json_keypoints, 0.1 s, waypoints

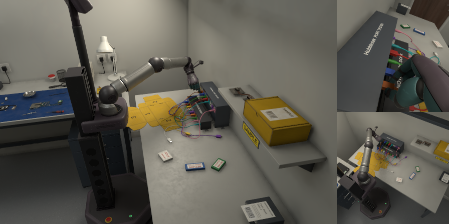R 680 225 981, 32 -13 -94, -15 -98 9, 1, tips 16 36 123, 16 59 125, 7 45 63, -10 43 56, -22 42 51. Base. Camera 205 -1341 1819, 13 84 -53, 98 -17 -4
{"arm": {"points": [641.7, 241.0, 1093.7, 681.5, 235.4, 980.1, 678.3, 214.5, 982.0], "thumb": [16.4, 35.6, 123.3], "index": [15.7, 58.8, 125.3], "middle": [6.8, 44.9, 62.6], "ring": [-10.1, 43.4, 55.7], "little": [-22.1, 42.1, 50.9]}, "base": [0.0, 0.0, 0.000]}

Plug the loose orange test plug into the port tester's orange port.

{"arm": {"points": [644.5, 239.7, 1093.0, 685.5, 233.7, 980.0, 682.5, 214.0, 981.7], "thumb": [24.8, 66.7, 108.3], "index": [22.7, 26.8, 108.3], "middle": [6.8, 44.9, 62.9], "ring": [-10.1, 42.6, 56.1], "little": [-21.7, 42.2, 51.0]}, "base": [0.2, -0.2, 0.000]}
